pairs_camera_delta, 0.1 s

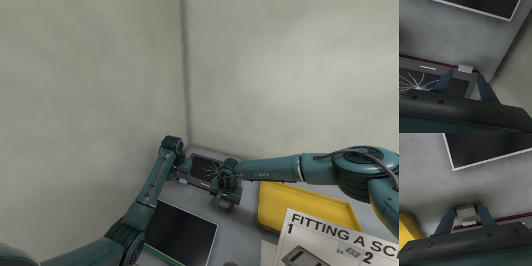R 98 296 596, 0 84 55, -92 -22 32, 51. L -82 195 665, 7 73 68, -92 -22 33, 56. Base. Camera 590, 0 -84 -55

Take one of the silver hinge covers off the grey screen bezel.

R: position x=+0 y=+0 z=+0 grip=+6 | L: position x=+0 y=+0 z=+0 | base forward=+0 left=+0 turn_left=+0.0
